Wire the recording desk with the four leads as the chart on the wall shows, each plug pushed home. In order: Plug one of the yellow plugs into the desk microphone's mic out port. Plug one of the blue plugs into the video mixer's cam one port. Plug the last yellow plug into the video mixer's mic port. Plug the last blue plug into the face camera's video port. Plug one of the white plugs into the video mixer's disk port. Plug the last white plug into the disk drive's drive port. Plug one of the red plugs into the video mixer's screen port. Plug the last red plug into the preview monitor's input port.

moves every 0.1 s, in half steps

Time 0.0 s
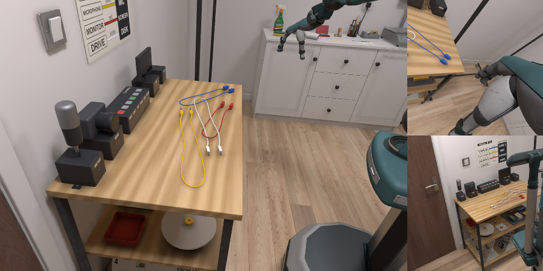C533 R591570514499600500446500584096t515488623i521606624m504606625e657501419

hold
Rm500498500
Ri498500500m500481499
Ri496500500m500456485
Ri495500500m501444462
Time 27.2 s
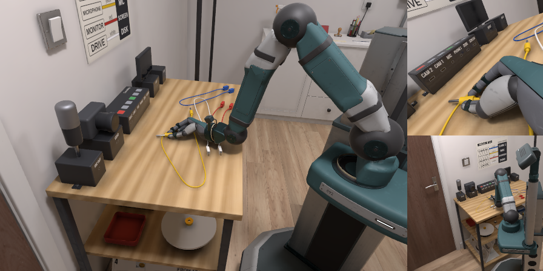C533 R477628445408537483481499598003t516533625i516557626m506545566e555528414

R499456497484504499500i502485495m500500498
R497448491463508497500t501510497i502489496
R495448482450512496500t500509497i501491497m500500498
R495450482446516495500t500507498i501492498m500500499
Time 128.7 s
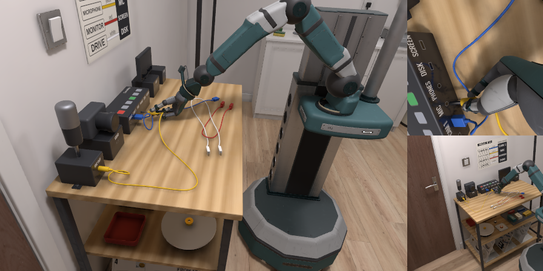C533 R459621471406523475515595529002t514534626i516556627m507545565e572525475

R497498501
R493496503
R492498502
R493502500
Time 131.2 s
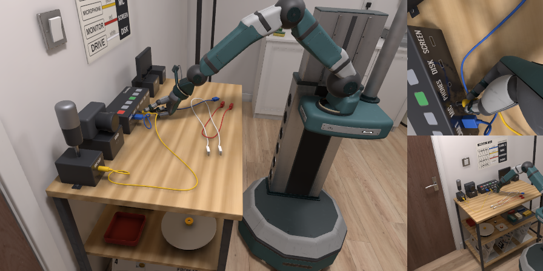C533 R453621472406523475515595529000t509533626i516552626m507545563e569529475

R487502501
R486500503
R487500501
R491502499500500500500
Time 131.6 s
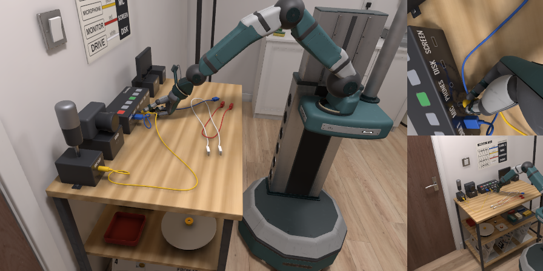C533 R452621472406523475515595529000t508534626i517551625m507545563e568529475

R491502499
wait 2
R496502499t508516496i501492497m500499502
R501502498t508504498i499506501m500500506
R508502496t507496499i498513500m500499510
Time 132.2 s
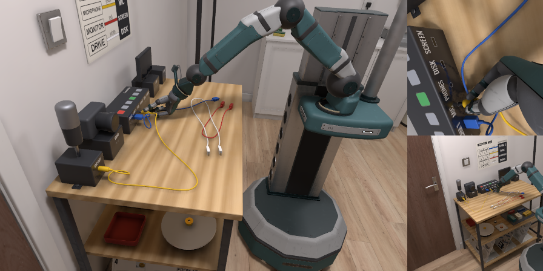C533 R452621472406523476515595529000t508533626i517551625m507544565e569529475

R513502492t507495499i498516500m500499509
R517502489500498500500t504494498i498515498m500500505
R517502492i499508499m500500502
R516500494t500499500i500501500
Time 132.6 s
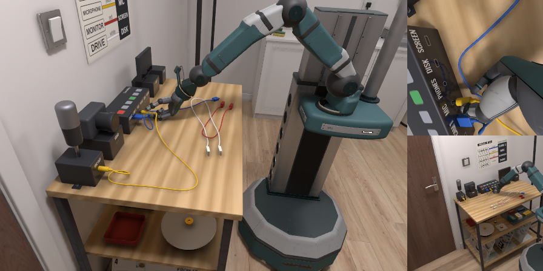C533 R455621470406522475515595529013t516528624i515567625m507544574e570527475

R514502493
hold
hold
hold
Rt499506500i500495500
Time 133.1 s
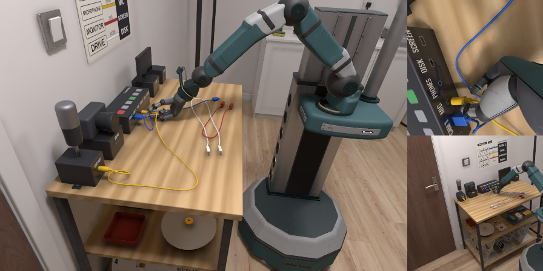C533 R457621470406522474515595529012t516528625i515566625m507544574e571527475

hold
Ri500495500
Rt500505500i500495500
Rt501503499i501497499
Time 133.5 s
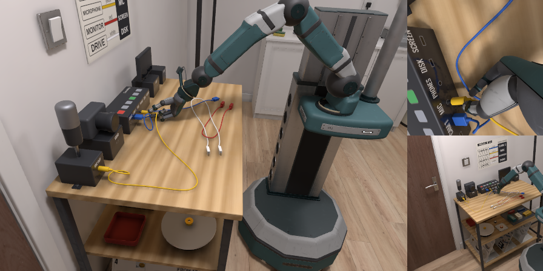C533 R457621470406522474515595529003t515534625i516560625m507544574e571527475

Rt501510497i501491497m500500498
Rt502516494i503485494m500500497
Rt502518493i503484494m500500497
Rt501515495i502488496m500500497
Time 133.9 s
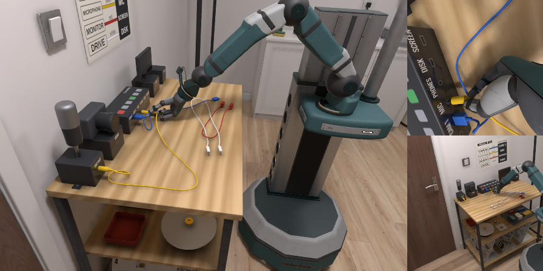C533 R457621469406522474515595529000t516538623i517554624m507544571e571527474

R494500501t502515494i502488495m500500497
R489500502t502517494i502487494m500500497
R483500503t502516495i502487495m500500497
R479500503t502514495i501488495m500500497
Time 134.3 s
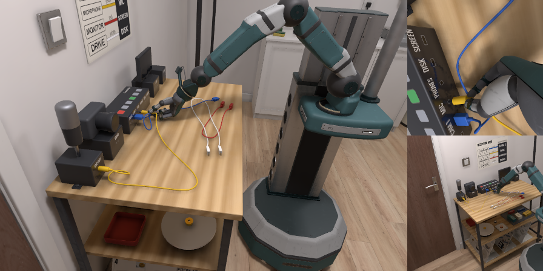C533 R456621470406523474515595529000t513539623i517554624m507544567e570527475

R474500502m500500497
R472502503t505513496i502489496m500500497
R469502503t505512497i502491497m500500497
R466500504m500501498
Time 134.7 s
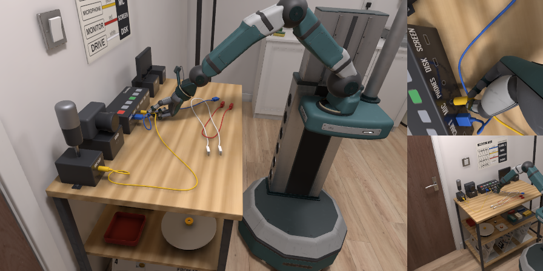C533 R454621470406523475515595529000t511538623i517554624m507544564e569528475

R467502502t506509498i501494498
Rt506510497i501492497
Rt505509497i500493498
Rt505508498i500495499
Rt505507498
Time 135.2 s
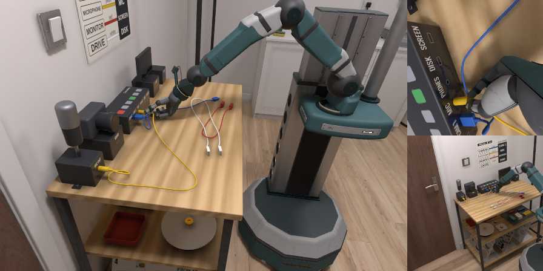C533 R453621470406523475515595529000t511538623i516554624m507545563e568529475

R493500500i500496499
R498500499t505506499i500497499
R500502500t505505499i501498499
Rt504504500i500499500m500500502
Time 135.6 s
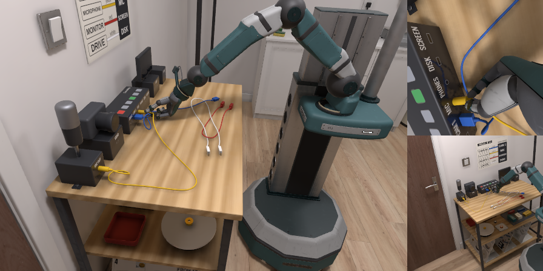C533 R453621470406523475515595529000t512537624i517554624m507545563e569529475

R498500499t504503499i500499500m500499503
Ri499500500m500499504
Rm500500502
Rt503500500i500502500m499500502
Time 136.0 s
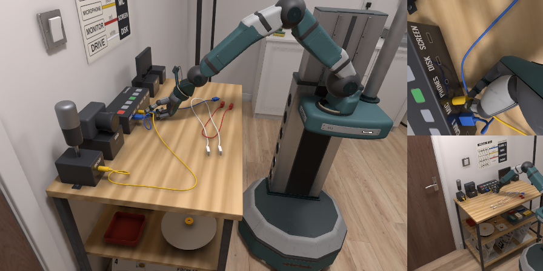C533 R453621470406523475515595529000t513537624i516555625m507544567e569529475

Rt502495501i499507501m499498504
R496502502t502491501i499510501m500498505
Rt502491500i499509500m500499504
R499500502t502492500
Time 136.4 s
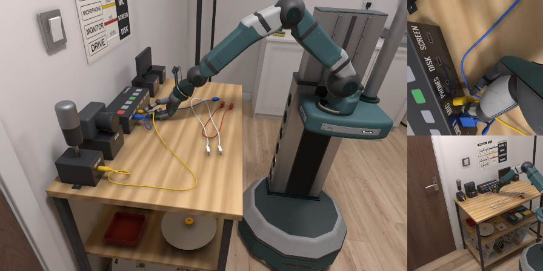C533 R453622470406523475515595529010t515529624i515564625m506542572e569529475

Rt501496500m500501502
Rt500499500
Rm500501502
R507496507499502497500t500501500
R515490517502502494500
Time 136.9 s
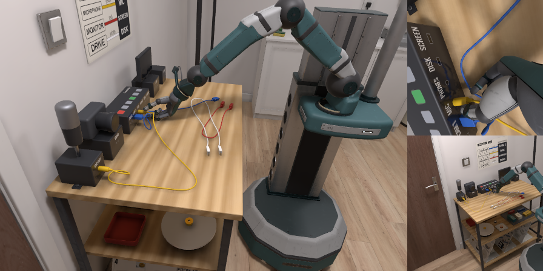C533 R453621471406523475516595529013t515527624i515566625m506543574e569529475

R527482521506498492500
R537476517511490491500
R549466506518480491500
R559458498523472491500t500496500i500504500
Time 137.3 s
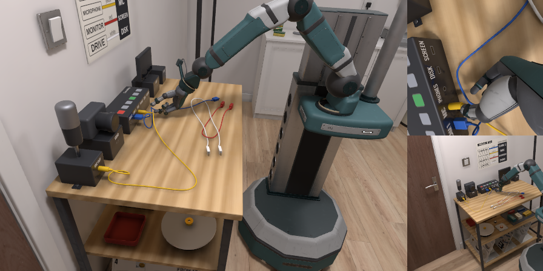C533 R461617474410531471519591537013t515527624i515566625m506544574e575522476

R562452493524468492500
R557454490523468491500t500497500
R545466490517474492500
R530478491512482496500
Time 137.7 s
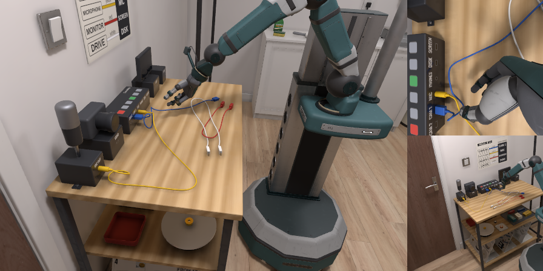C533 R474608472419542458514583555018t515523624i515570625m506544574e587514477

R513488494
hold
hold
R500500500
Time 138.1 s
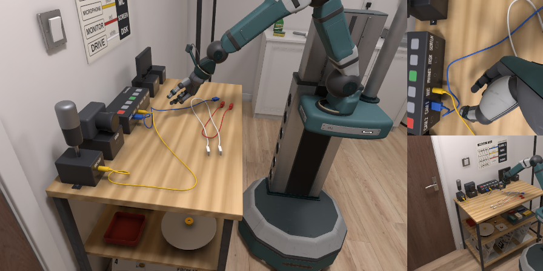C533 R475607471421543456512581557018t515523624i515570625m506544574e589512477

R502498501501498498500t500498500i500502500
R502498504508490496500
R504500508514480493500i500502500
R507500514522466488500
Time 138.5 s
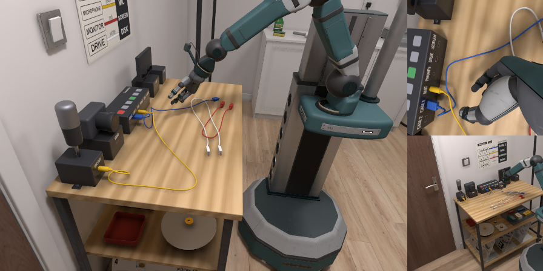C533 R477607472428550451509576564021t515522624i515572625m506544574e589512477

R509500518529456486500
R508498520532446481500
R510500521533440479500
R509500523531436480500
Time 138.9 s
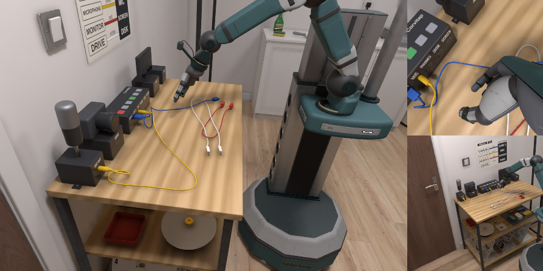C533 R480607476459570442488559580021t515522624i515572625m506544574e587513479

R510500521527434477500
R508500520524434478500
R509502518522432478500
R511504517519432479500
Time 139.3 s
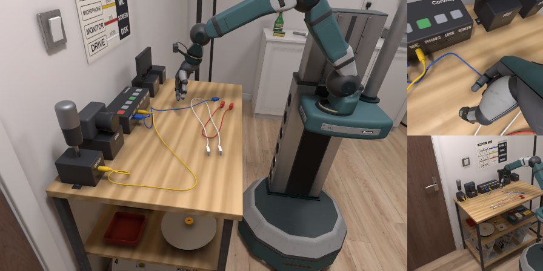C533 R484608481500584445458549576021t515522624i515572625m506544574e582517482

R509504518516430479500
R508504517512428479500
R509504516510428478500
R511504512506430480500
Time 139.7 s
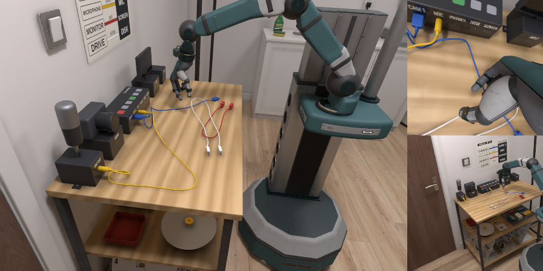C533 R487609485538585463432553551021t515522624i515572625m506544574e575523483

R511504512503428481500
R513506513501428481500
R513506513499428480500
R513506513496428481500
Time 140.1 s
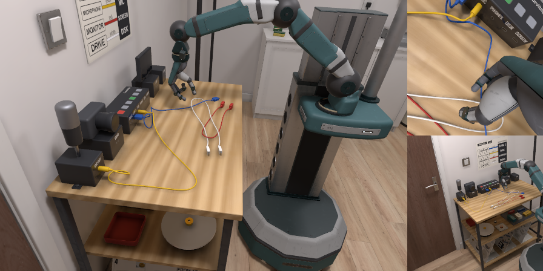C533 R491610489562578491423563511021t515522624i515572625m506544574e568530484

R514506512493428481500
R516506513492428483500
R517506514489428483500
R518506512486430481500
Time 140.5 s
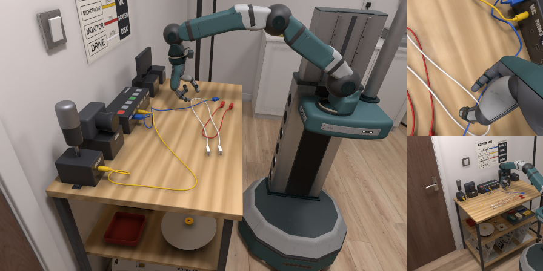C533 R494611493568570522437571468021t515522624i515572625m506544574e563537485

R518504512484430480500
R517504514481430482500
R519504515479430484500
R522504514478432483500
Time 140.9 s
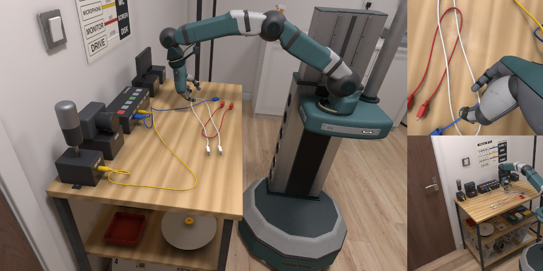C533 R498612497559567546472570434021t515522624i515572625m506544574e560542485

R522504514473434482500
R521504516472434481500
R522502517468434483500
R521502519467436485500
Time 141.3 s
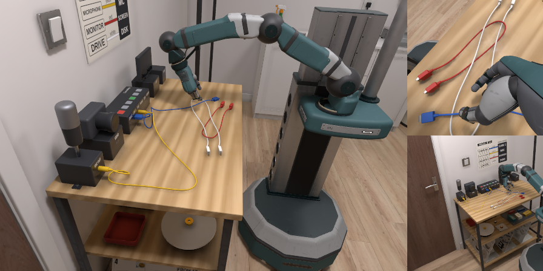C533 R502612501542572556517554418021t515522624i515572625m506544574e559544486

R521502519463438483500
R520502521461440483500
R520502521460442485500
R519500518460450488500
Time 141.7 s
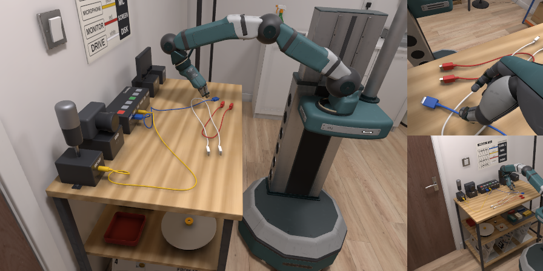C533 R506613505527583548558526422021t515522624i515572625m506544574e558545488

R516502516465458488500
R511502512472470491500
R507500507482480495500
R503498502491490499500
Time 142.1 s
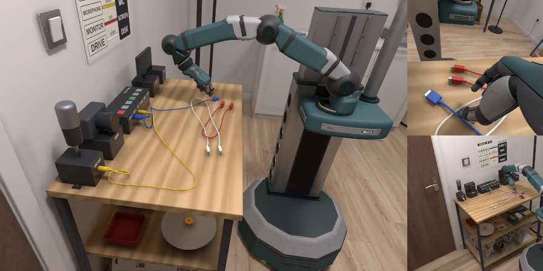C533 R508614508523590537573510433021t515522624i515572625m506544574e558546490

hold
R500500500500500500500
hold
B499500501
B490500501
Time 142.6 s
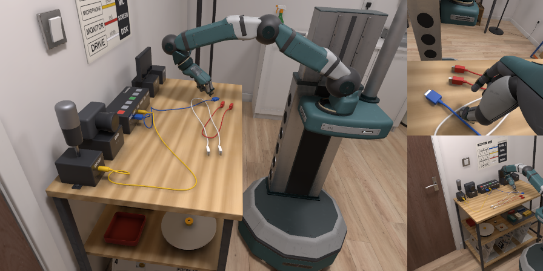C533 R508614508522590537574509433021t515522624i515572625m506544574e558545490

B476500502
B465500502
B464500503
B473500502
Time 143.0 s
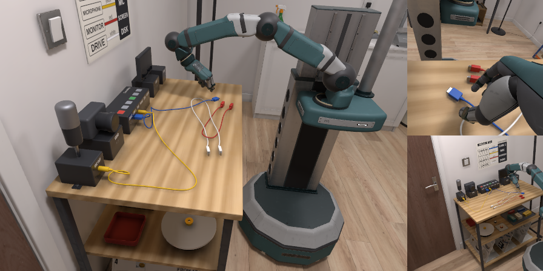C533 R509614521522590537574509434021t515522624i515572625m506544574e560545502

hold
R501500496
hold
hold
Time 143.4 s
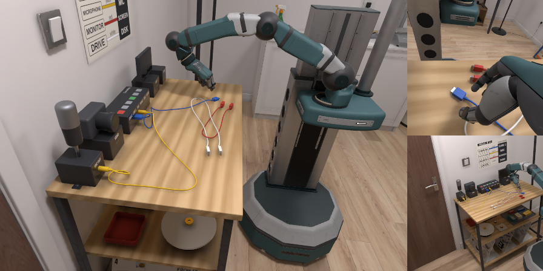C533 R510614522522590537574509434021t515522624i515572625m506544574e560545505

hold
hold
hold
R513512499499500497500
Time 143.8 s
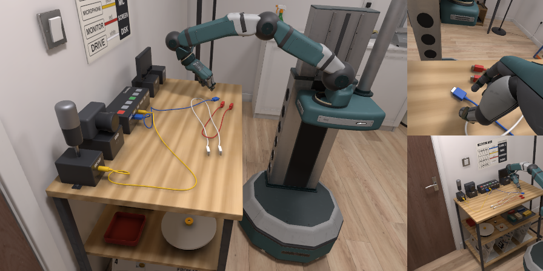C533 R510614522522590537574509434021t515522624i515572625m506544574e560545505

R524524499498500492500
R534536499499502487500
R537542498497502486500
R531540501498500489500
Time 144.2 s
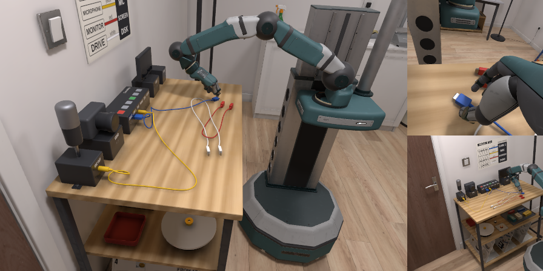C533 R517622521530588536574502433021t515522624i515572625m506544574e560545505

R519536503499502494500
R511532505
R506526506
R502514504
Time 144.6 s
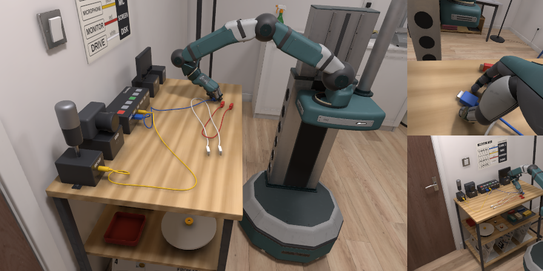C533 R519627522532588536574501432021t516522624i515572625m506544574e560547506

hold
R502506501t500505500i500496500
hold
hold
Rt499505500i500496500
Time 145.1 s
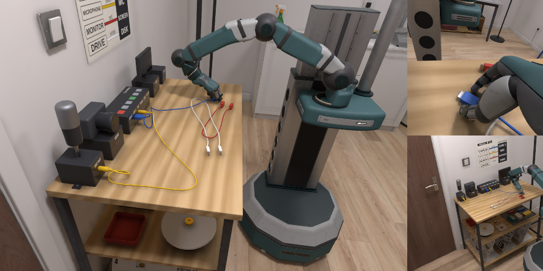C533 R519627522532588535574501432017t516525624i515571625m506544574e560547506

Rt499504500i500496500
Rt499504500
Rt499505500i500495500
Rt499505500i500495500
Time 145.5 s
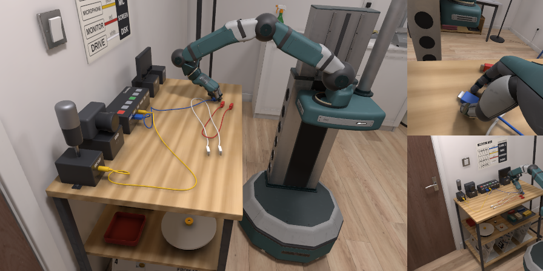C533 R520627522532588535573500432013t516529625i516569626m506544574e560547506

R498506499t499505500i500494500
Rt499505500i500493500
R498506499t499505499i500493499
Ri500491499
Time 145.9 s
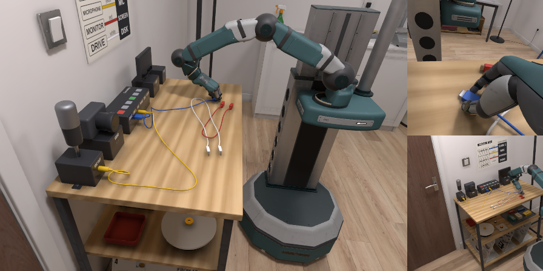C533 R520627522532588535574500432008t516533625i515567627m506544574e560547506

R498506499t500504499i500492498
Rt500508498i501488497m500500497
Rt501512496i502484495
Ri502486496m500500497
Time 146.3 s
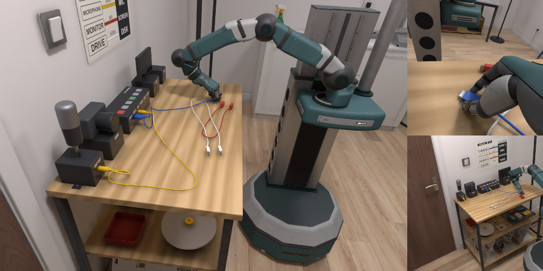C533 R520627522532588535573500432006t515534625i515565626m506544572e560547506

R498498499t501513496i502485496m500500497
R498486499m500500497
R499472497t501511496i501487496m500500497
R501462498t501508498i501492498m500500497
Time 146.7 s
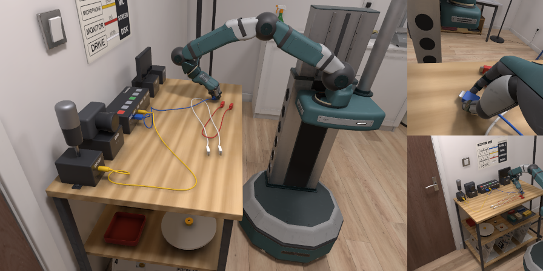C533 R519624522532588535574501432006t515534624i515564626m507544569e560545506

R500464500t501506498i501493498m500500497
R500470500t501507498m500500497
R500480500
hold
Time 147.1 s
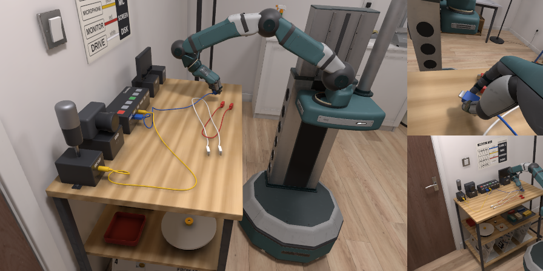C533 R519618522532588535574501432007t515533624i515565626m507544566e562543506

hold
hold
hold
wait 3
R492500483511506505500
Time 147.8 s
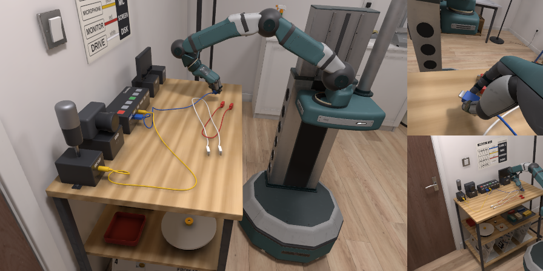C533 R519618522532588536573501432007t515533624i515565626m507544565e562543506

R484502463523512513500
R475502437534520521500
R466502422539528528500
R460502413540534534500
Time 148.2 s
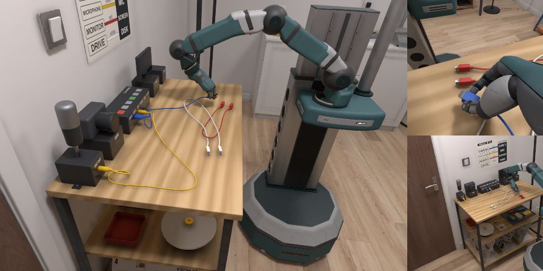C533 R513618508525581553558531425006t515533624i515565626m507544565e563539498

R459504410538540537500t501509498i501491498m500501499
R458502412532546538500t501510497i502490497m500501498
R457502413525550541500t501512497i502488497
R455502417520552542500t501513496i502487496
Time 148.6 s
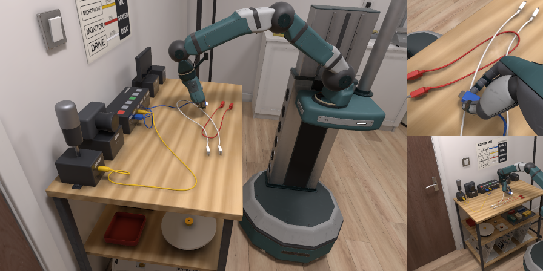C533 R504619488524574562518560422006t515533624i516565626m507545563e566535487

R455500417514554541500t501514496i501486496
R455500420507556541500i502486496
R457500421502556540500m500500499
R457498421496558538500
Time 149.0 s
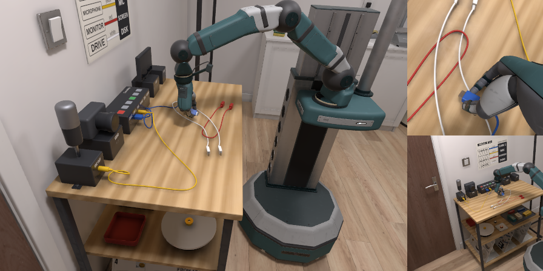C533 R495619471527579555469562428006t515534624i516565626m507545563e568533481

R458498419492558538500
R460500420486558536500
R461498421482558534500
R458498422476558532500
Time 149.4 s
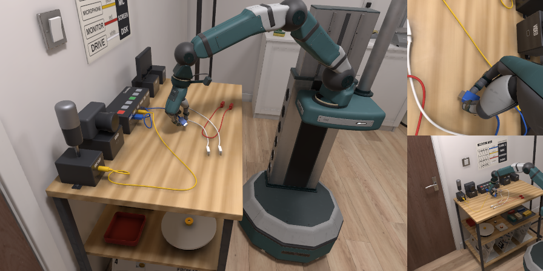C533 R486619453526590534428542444006t515534624i516565626m507545562e571531476

R460500423473556530500
R463500422468554529500
R465500423465552527500
R465500426459552525500
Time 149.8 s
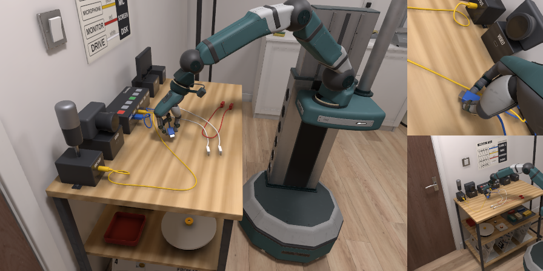C533 R477619436515599503406516471006t515534624i516565626m507545562e573530473

R465502426456550523500
R466502429455546520500
R468506433454540518500
R477518451464530514500
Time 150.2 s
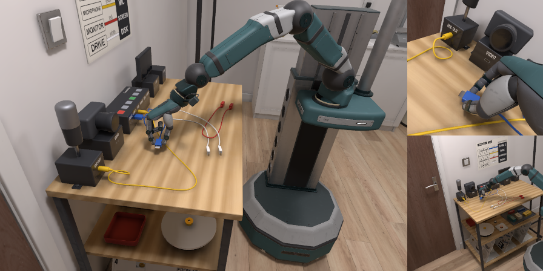C533 R470620420498595469400498500006t515534624i516565626m507545562e573532469

R487532469476518508500
R493536486488508504500
R496534495t502509497i501491497
R500520500t500503499i500497499
